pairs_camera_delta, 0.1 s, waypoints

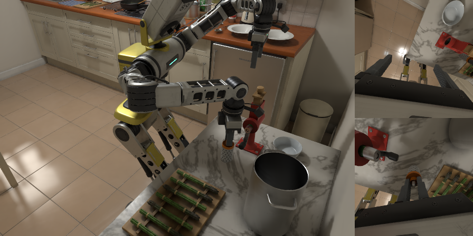R 182 78 927, 2 81 58, -2 58 -81, 18. L 327 -242 1080, 1 81 58, -42 53 -73, 110. Base. Camera 1539, -1 -81 -58

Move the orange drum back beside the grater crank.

R: position x=+0 y=+29 z=+22 rotation rx=+0.1 ry=-0.5 rz=-0.4 grip=-18 | L: position x=+0 y=+0 z=+0 | base forward=+0 left=+0 turn_left=+0.0
